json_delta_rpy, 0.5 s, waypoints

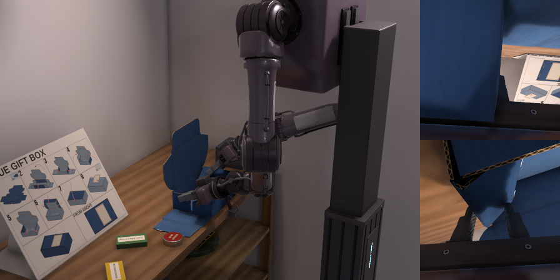R 414 -82 863, 64 26 -72, -11 96 25, 40. L 392 119 851, 90 12 -42, -13 99 0, 2. Base. Camera -599 1415 1642, 53 -77 -35, -82 -57 0

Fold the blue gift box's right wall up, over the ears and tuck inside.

{"right": {"position": {"x": 0.0, "y": -0.9, "z": -24.5}, "rotation": {"roll": -14.6, "pitch": -1.5, "yaw": 0.3}, "grip": 0.31}, "left": {"position": {"x": 0.3, "y": 0.0, "z": -4.8}, "rotation": {"roll": 0.4, "pitch": -0.8, "yaw": -0.3}, "grip": 0.00}, "base": {"forward": -0.3, "left": 0.0, "turn_left": 0.0}}
